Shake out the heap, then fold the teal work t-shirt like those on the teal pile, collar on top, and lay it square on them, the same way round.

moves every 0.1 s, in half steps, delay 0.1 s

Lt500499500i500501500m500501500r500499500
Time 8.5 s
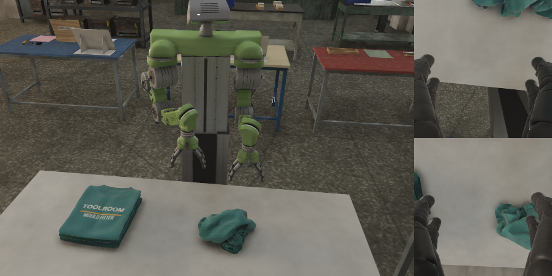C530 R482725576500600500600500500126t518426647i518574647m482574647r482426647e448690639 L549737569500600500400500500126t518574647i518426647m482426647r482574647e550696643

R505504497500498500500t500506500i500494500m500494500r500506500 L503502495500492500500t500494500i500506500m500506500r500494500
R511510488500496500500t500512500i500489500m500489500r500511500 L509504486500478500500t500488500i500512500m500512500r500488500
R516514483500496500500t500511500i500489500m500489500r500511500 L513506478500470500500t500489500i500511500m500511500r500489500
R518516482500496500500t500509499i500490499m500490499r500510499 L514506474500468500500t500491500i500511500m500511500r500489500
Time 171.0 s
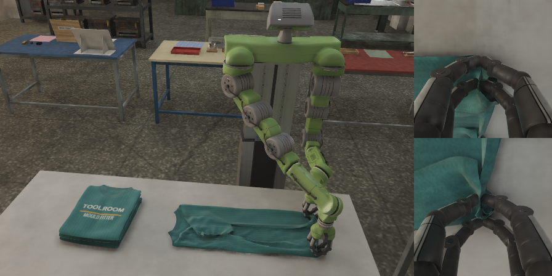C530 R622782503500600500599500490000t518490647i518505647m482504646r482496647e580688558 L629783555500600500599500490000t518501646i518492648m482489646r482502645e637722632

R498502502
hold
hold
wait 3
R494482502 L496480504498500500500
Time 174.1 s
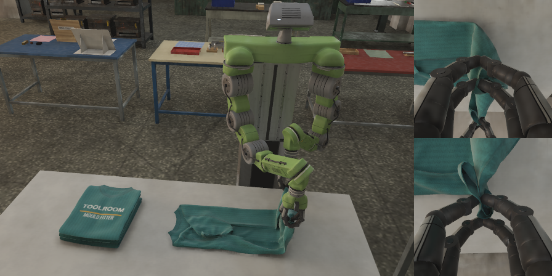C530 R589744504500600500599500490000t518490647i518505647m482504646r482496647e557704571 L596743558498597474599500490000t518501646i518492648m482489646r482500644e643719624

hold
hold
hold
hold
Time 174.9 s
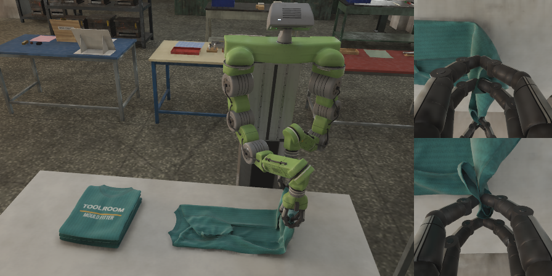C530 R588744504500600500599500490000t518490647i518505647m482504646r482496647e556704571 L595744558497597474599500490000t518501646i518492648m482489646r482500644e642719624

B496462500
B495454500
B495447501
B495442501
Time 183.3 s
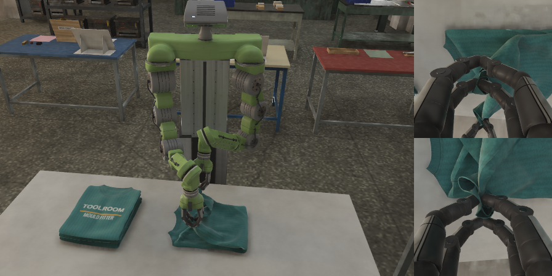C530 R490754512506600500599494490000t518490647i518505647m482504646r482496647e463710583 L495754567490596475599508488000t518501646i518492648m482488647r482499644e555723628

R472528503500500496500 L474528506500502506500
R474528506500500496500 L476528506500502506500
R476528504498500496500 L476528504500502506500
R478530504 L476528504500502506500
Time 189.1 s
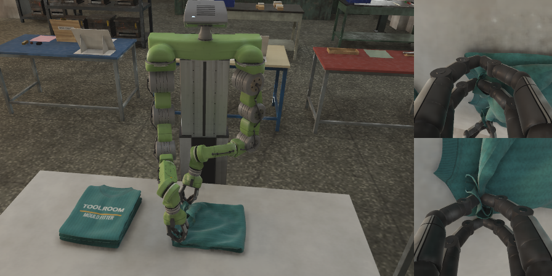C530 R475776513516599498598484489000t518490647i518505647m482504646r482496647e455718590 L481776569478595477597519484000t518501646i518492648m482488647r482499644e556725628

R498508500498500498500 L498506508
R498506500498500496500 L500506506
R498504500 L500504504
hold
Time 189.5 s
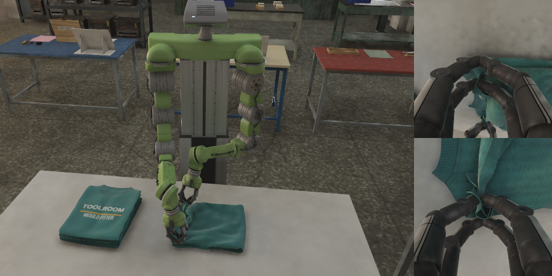C530 R475778512517598498598482489000t518490647i518505647m482504646r482496647e454718590 L480778570478595477597519484000t518501646i518492648m482488647r482499644e557725628

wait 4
Rt500534477i500454460m500456462r500545461 Lt500468475i500548460m500547464r500461467
Rt500522487i500469477m500471479r500530478 Lt500482486i500534476m500533478r500476482
Rt500497497i500501495m500502496r500498495 Lt500510498i500502494m500504495r500508499
Rt500481500i500523499m500524500r500476499 Lt500528501i500480499m500483500r500529503
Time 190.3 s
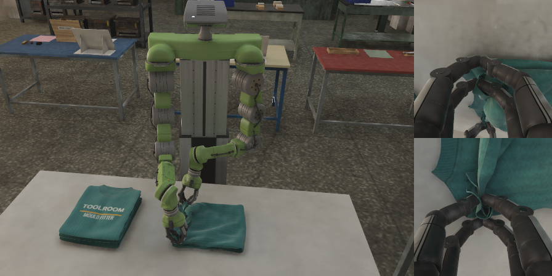C530 R475778512518598498598482489000t518490646i518505647m482504646r482495647e454718590 L480778570478595477597519484000t518501646i518492648m482488647r482499644e557725628

Rt500478501i500527500m500526502r500475501 Lt500525501i500476501m500480500r500532503
Rt500482502i500525502 Lt500518501m500480501r500527502
Rt500494501i500510501m500510501 Lm500491500r500511500
Rt500500501i500502500 Lm500498500r500502500
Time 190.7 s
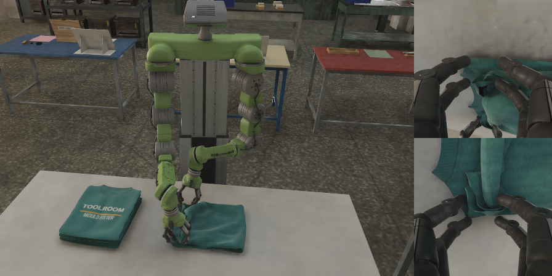C530 R475778512518598498598482489044t518469646i518529646m482527647r482473646e454718590 L480778570478595477597519484039t518528646i518473647m482471646r482529646e557725628

Rt500502500i500499500
hold
Ri500499500 Lr500499500
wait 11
R506498514
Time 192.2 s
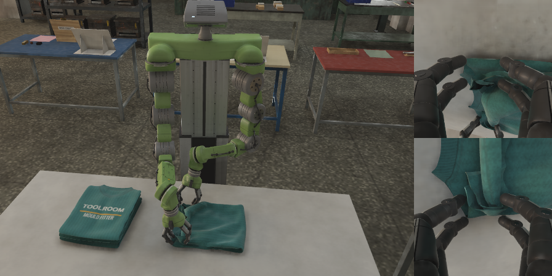C530 R475778512518598498598482489045t518470647i518531646m482531647r482470647e454718590 L480778570478595477597519484044t518530646i518470647m482469646r482531646e557725628

R508498526
R507500532 L500498502498498498500
R505498530
R503500528 L500500502500500500500
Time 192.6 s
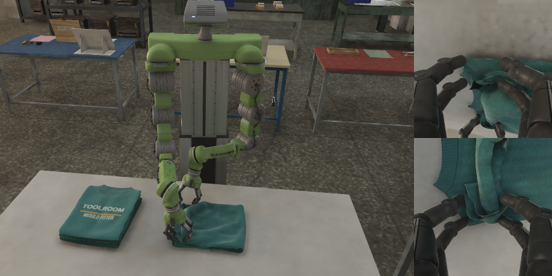C530 R476778517518598497598482489045t518470647i518531646m482531647r482470647e454719594 L480778570479595476597518485044t518530646i518470647m482469646r482531646e557725628

R502500524
R498500524502500500500
R492498524
R486498522
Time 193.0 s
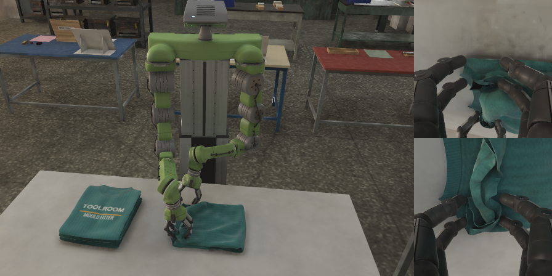C530 R476778522518598498598482489045t518470647i518531646m482531647r482470647e454720599 L480778570478595477597518485044t518530646i518470647m482469646r482531646e557725628

R480500522
R476500518
R476500514
R476498510
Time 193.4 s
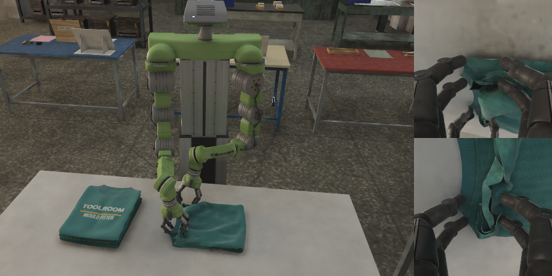C530 R471778526518598498598482489045t518470647i518531646m482531647r482470647e453721603 L480778570478595477597518485044t518530646i518470647m482469646r482531646e557725628

R474500508
R472498505
R472496505
R474496506
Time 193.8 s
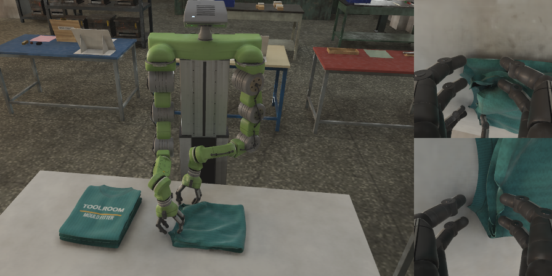C530 R466778527518598498598482489045t518470647i518531646m482531647r482470647e451722605 L480778570478595477597518485044t518530646i518470647m482469646r482531646e557725628

R476498506
R478496506
R480494506500500502500
R482490506
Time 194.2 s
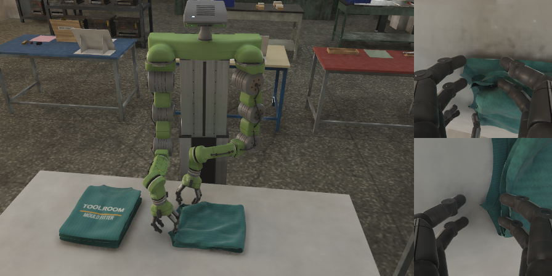C530 R460778528518598498598482489045t518470647i518531646m482531647r482470647e450722606 L480778570478595477597518485044t518530646i518470647m482469646r482531646e557725628

R482488506500500502500
R484482506
R484480506500500502500
R484478506
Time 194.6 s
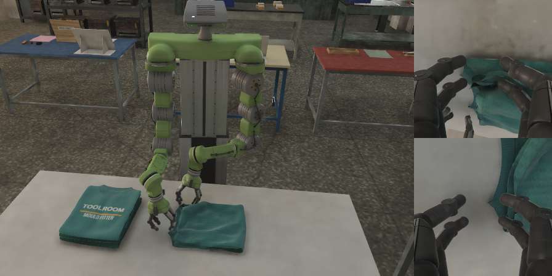C530 R457775528517599498598483489045t518470647i518531646m482531647r482470647e450721606 L480778570478595477597518485044t518530646i518470647m482469646r482531646e557725628

R486474506500500502500
R486472506
R488470504502500502500
R490468504
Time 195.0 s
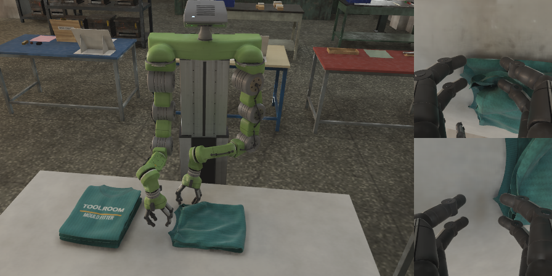C530 R453770529516599498598484489045t518470647i518531646m482531647r482470647e449721607 L480778570478595477597518485044t518530646i518470647m482469646r482531646e557725628

R492468504500500502500
R494480504500500502500
hold
hold
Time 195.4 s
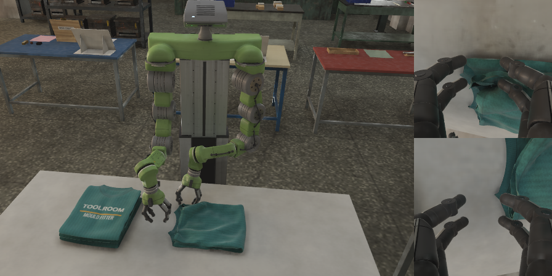C530 R451764530514599498598485489045t518470647i518531646m482531647r482470647e449720606 L480778570478595477597518485044t518530646i518470647m482469646r482531646e556725628

hold
R490494504 L490496502502500500500
R478490506 L478494500506500500500
R472488505500500498500 L470494499506500502500
R474488506 L470494499506500502500
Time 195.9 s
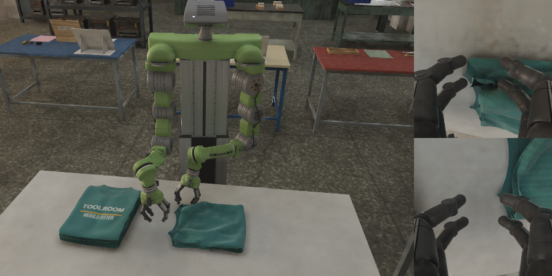C530 R449764530514599498598485489045t518470647i518531646m482531647r482470647e449719606 L478778570478595479597519485044t518530646i518470647m482469646r482531646e554725627

R474488506500500498500 L470494501504502502500
R474488506 L470494503502502504500
R474490504500500498500 L468496503
R476490504 L470498503502500504500
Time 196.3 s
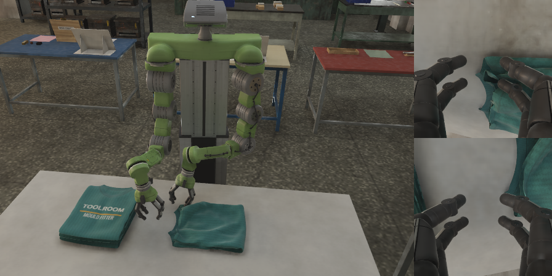C530 R443761531516599498598484489045t518470647i518531646m482531647r482470647e447718605 L471777570477595482597521485044t518530646i518470647m482469646r482531646e550725623

R480488504 L478496502
R484490504500500498500 L486494502500502504500
R490490504 L492486502
R492490502 L494480502
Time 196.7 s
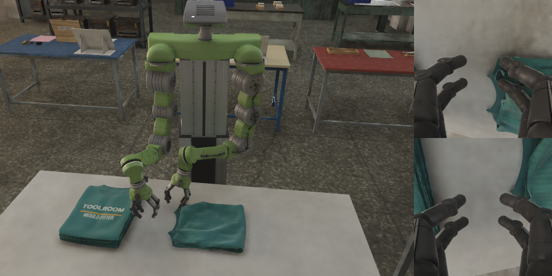C530 R439760531518598498598482489045t518470647i518531646m482531647r482470647e446717605 L466776570475595483596523485044t518530646i518470647m482469646r482531646e547725622

R494492502 L496472500
R494492502 L498468498
R496492502 L498462496
R498494502 L500462496
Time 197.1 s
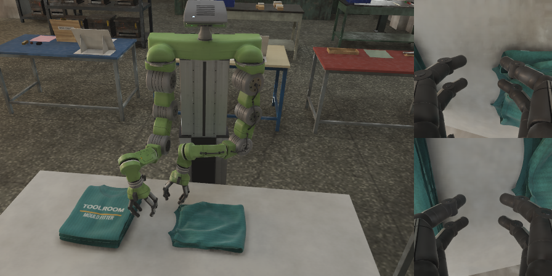C530 R437758531518598498598482489045t518470647i518531646m482531647r482470647e446717604 L465771570474595483596524484044t518530646i518470647m482469646r482531646e545725621

R500496504 L500476498
hold
L502498502
hold
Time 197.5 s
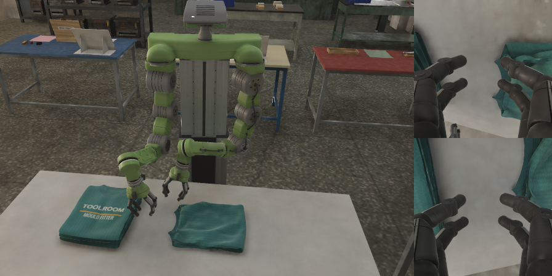C530 R436757532518598498598482489045t518470647i518531646m482531647r482470647e446716604 L464766569474595483596524484044t518530646i518470647m482469646r482531646e544724620

Rt500497500i500502500m500502500r500497500 L508496500t500504500i500497500m500497500r500503500
R502498512500500502500t500495500i500505500m500505500r500495500 L536488493502498496500t500506500i500495500m500495500r500505500
R504498526500500504500 L568480483504498494500i500495500
R505498532500500506500 L582476478506500492500
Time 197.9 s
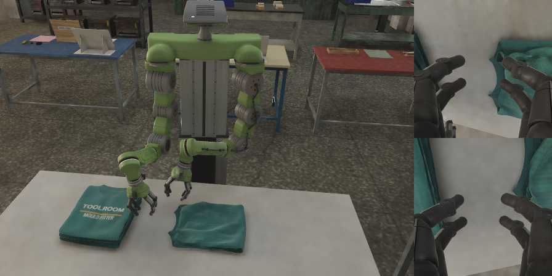C530 R436757533517598498598483489051t518466647i518533646m482533647r482467647e446717605 L469764567475596483596522485052t518534646i518467647m482466646r482534646e545724620

R505498534500500506500 L581476471506500492500
R505498536500500504500 L573476465506498492500
R505500536500500504500 L567480461506498490500
R505500536502500506500 L557482457506498490500
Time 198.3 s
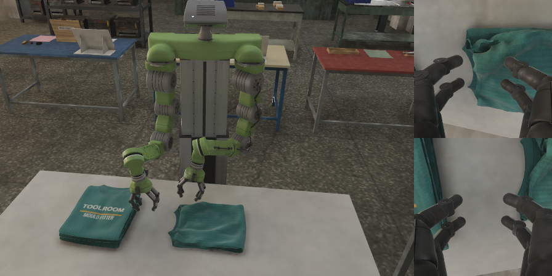C530 R437757540514599498598486489054t518465647i518535646m482535647r482465647e448717612 L486759561480597488597518486055t518536646i518465647m482464646r482535646e548724622

R507500538 L549486453506498490500
R509498542502500504500 L541488449506498492500
R511500546500500504500 L535488443506500492500
R515500548500500504500 L531490431506500492500
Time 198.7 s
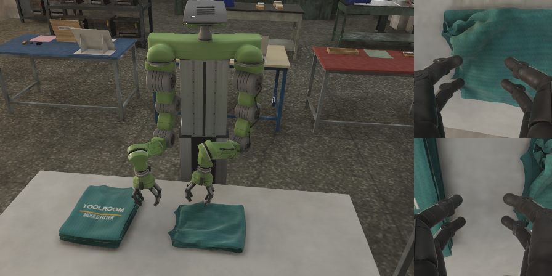C530 R438757548510599499599490489055t518465647i518535646m482535647r482465647e450717619 L495757551485599492598514488055t518536646i518465647m482464646r482535646e545722617

R519500552502500506500 L529490423506500492500
R523500554 L528492416506500492500
R525500552502500504500 L524492416504498492500
R529500547502500504500 L515492422504498492500
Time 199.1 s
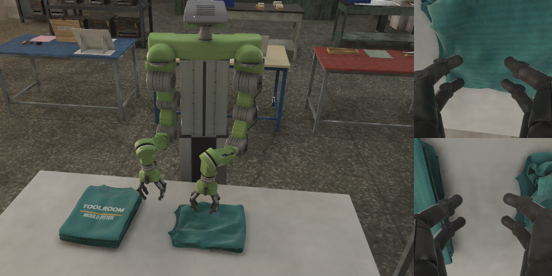C530 R443757559507600499599493489055t518465647i518535646m482535647r482465647e452717631 L502755534491600498599509489055t518536646i518465647m482464646r482535646e539719603

R535500541500500504500 L509494432504500492500
R545502533500500504500 L497498444502500492500
R558506525502498504500 L481504454498500492500
R572510519502500504500 L463510463498500494500
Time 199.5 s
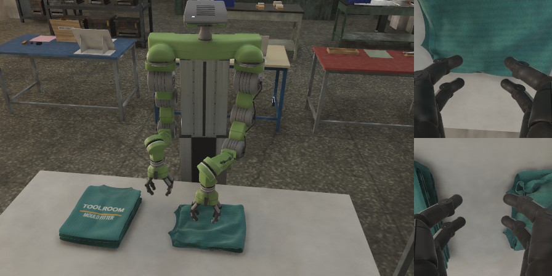C530 R451757566503600499599497489055t518465647i518535646m482535647r482465647e452717640 L502755520497600501599504489055t518536646i518465647m482464646r482535646e534713588

R578512515500500504500 L453512469498500494500
R554508509 L466508483
L486502496
R504500502
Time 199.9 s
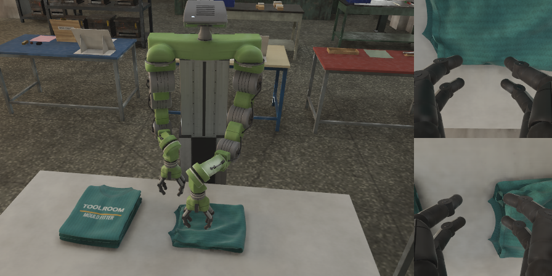C530 R463760569500600499599500490055t518465647i518535646m482535647r482465647e446718641 L495757514501600501599500489055t518536646i518465647m482464646r482535646e528709581

hold
hold
hold
R502500500
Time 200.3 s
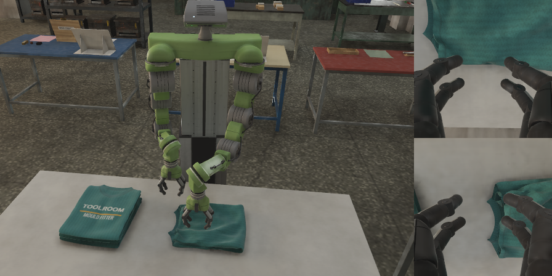C530 R463760569500600499599500489055t518465647i518535646m482535647r482465647e446718641 L495757514500600500599500489055t518536646i518465647m482464646r482535646e529709581

hold
hold
hold
R504500502t500499500r500499500 L498500504500516500500t500498500i500503500m500502500r500498500
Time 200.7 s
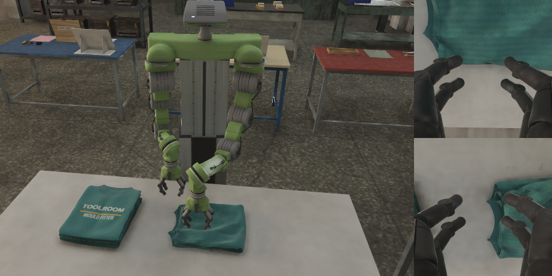C530 R463760569501600500599499489055t518465647i518535646m482535647r482465647e446718641 L495757514500600500599500489055t518536646i518465647m482464646r482535646e529709581

R506504500 L494502504500532500500t500495500i500505500m500505500r500495500
R506504500 L492502504500538500500
R504504500 L490502502498538500500i500506499m500506500r500494500
R504504500 L490504504498538500500t500489497i500517495m500517496r500483496
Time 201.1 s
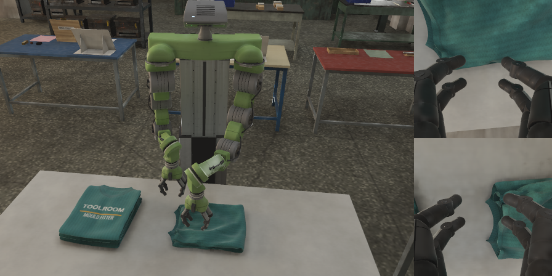C530 R464760569501600500599499489055t518464647i518535646m482535647r482464647e446718641 L493758514500600500595500468047t518531646i518469647m482468646r482531646e528709581

R504504500 L490504504500540500500t500497499i500505499m500504499r500496499
R506504502 L490504504500540500500t500502501i500495501m500496501r500504501
R506504502 L492504504500538500500
R506504500 L492504504500538500500
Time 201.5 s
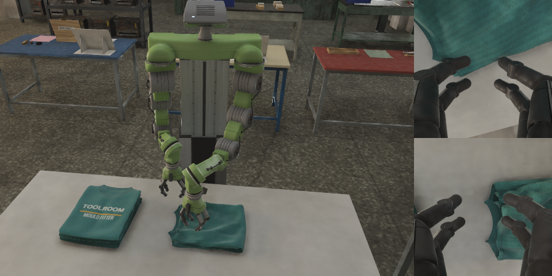C530 R465762568500600500599499489055t518464647i518535646m482535647r482464647e445719641 L491759514501600500582500442040t518529646i518473646m482473646r482527646e527709581

R506504500 L490502504500538500500
R506504500 L490502504500538502500r500501500
R504504500 L492504504500538502500
R504504500 L492504504500538500500
